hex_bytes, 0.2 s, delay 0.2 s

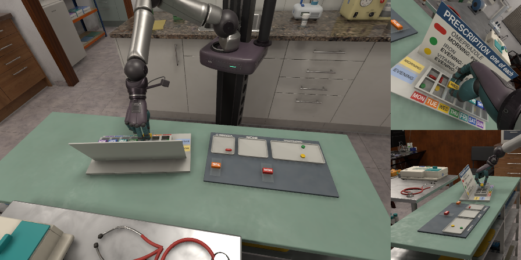R -208 534 538, 1 100 0, -2 0 -100, 14, tips 15 31 125, 24 60 126, 6 60 126, -10 42 57, -22 41 52. Base. Camera 1414, -3 69 72, 100 4 0

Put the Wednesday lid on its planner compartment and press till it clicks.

7F5803800800800800FE7800800800800800800800800800800800800800800800800800800
